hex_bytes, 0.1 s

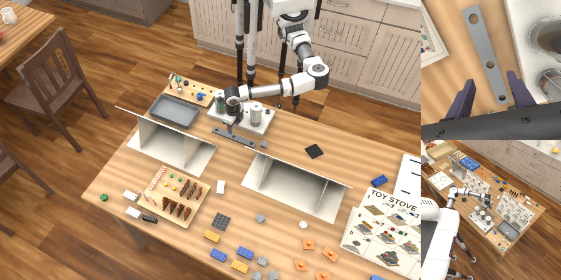R 8 1316 967, 0 100 1, 55 -1 83, 50. Base. Camera 2249, -6 82 56, 100 8 0

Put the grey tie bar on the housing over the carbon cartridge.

7FD80284A8077F67BE8A8800800800
